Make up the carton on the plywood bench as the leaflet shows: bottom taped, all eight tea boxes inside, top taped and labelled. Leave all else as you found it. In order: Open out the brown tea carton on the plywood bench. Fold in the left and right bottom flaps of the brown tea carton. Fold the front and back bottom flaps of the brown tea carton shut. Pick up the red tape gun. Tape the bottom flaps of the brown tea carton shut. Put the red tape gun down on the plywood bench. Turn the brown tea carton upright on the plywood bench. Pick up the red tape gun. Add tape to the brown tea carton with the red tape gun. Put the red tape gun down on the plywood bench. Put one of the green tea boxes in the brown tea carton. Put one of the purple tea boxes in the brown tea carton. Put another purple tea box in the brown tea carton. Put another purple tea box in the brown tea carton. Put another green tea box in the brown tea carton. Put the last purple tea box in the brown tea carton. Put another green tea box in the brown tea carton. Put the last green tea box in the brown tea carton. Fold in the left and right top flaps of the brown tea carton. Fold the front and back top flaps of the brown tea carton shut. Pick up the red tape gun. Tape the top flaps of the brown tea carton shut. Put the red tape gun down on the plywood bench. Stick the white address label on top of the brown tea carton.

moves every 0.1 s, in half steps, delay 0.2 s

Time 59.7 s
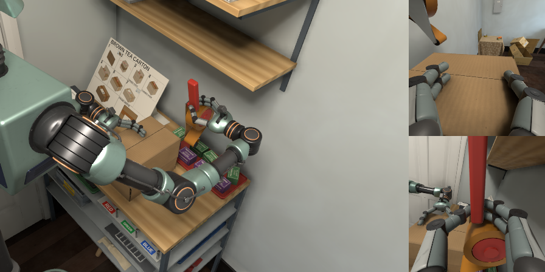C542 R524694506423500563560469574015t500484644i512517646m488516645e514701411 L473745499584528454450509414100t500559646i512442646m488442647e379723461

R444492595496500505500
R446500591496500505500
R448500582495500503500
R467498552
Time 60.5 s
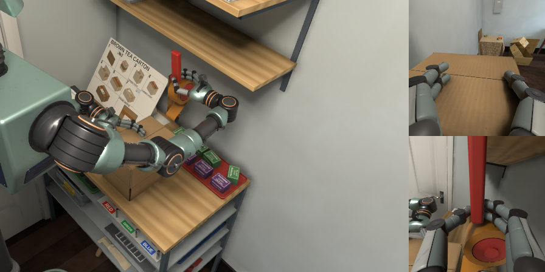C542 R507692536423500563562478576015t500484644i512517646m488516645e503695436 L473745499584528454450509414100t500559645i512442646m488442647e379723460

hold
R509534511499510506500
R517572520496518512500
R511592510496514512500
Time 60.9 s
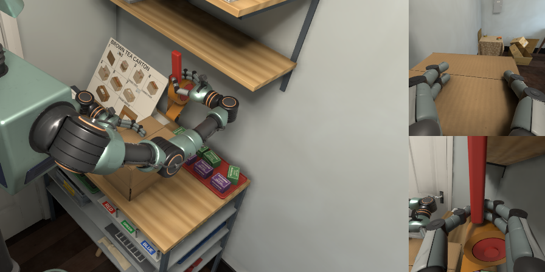C542 R508692536423500564562478575015t500484644i512517646m488516645e503695436 L473745499584528454450509414100t500559646i512442646m488442646e379723461

R501586497494506509500
R494556490485500514500
R490524488478500521500 Lm500502501
R496504486474500523500
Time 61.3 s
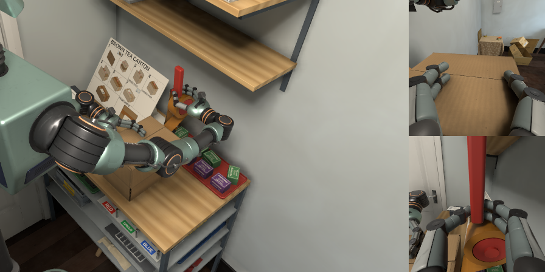C542 R510709538429497570570486570015t500484644i512517646m488516645e502695436 L473745499584528454450509414100t500559646i512442646m488442646e379723461

R505500485474498526500
R505496490472498527500
R500498496470498528500i500477489m500473487 Lt500501499
R496496498470498528500
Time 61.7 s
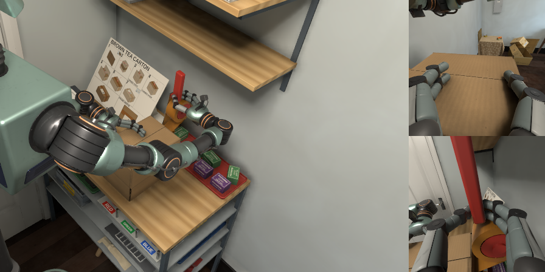C542 R510713536429497570569513571016t500485644i512516645m488520646e502697435 L473745499584528454450509414100t500559646i512442646m488442647e379723460

R495496496472498527500i500478489m500469486
R494494494480500520500 Lm500501500
R492490495i500479490m500469487
R492470495494498509500 Lt500499501
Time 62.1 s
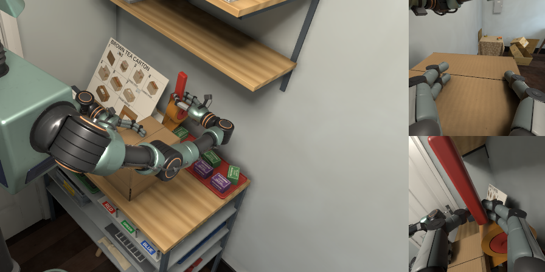C542 R511713536429498570566534567017t500485644i512515645m488524647e502697434 L473745499584528454450509414101t500560645i512442646m488442647e379723460

R492454495495498508500
R492458495505498497500
R493474497513500487500
R495482496515500486500m500465485 Lt500499500
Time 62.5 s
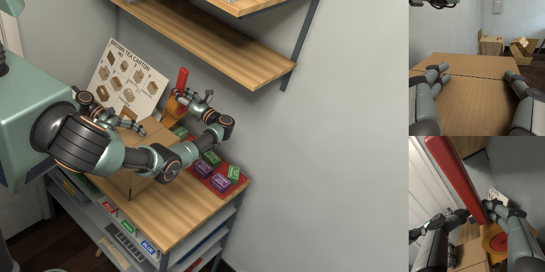C542 R511706536429497571566535567017t500485644i512515645m488524647e502699433 L473745499584528454450509414101t500560645i512442646m488443647e379723460

R497482495513500487500 Lt500499500m500501500
R498482497513500487500
R496482498515500486500m500469485
R491472496518500484500
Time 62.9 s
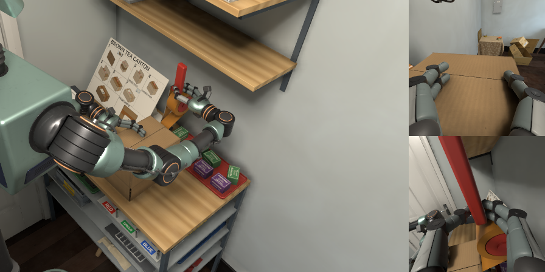C542 R510703535429497570569519570016t500485644i512515645m488521646e502700432 L473745499584528454450509414100t500559645i512442646m488441646e379723460

R484464494522500482500
R481462493522500479500 Lt500500501
R481462493522500479500
R487470494518500484500 Lm500502501
